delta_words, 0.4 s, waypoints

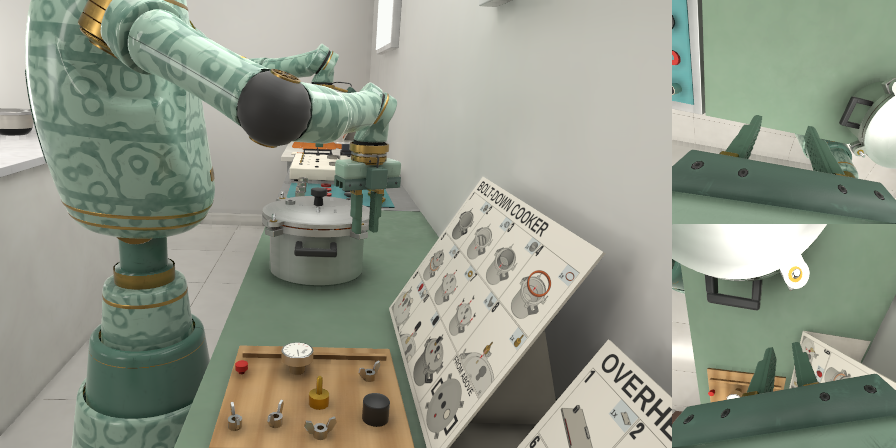R 64 259 928, 1 100 1, 92 -1 40, 24. L -38 168 1453, 0 100 0, 2 0 -100, 60. Base. Camera 422, 1 27 96, 100 -4 0

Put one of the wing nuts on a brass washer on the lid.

R right 3 down 38 near 108 cw 12 open 2 L near 1 tipaway 0 B500500500
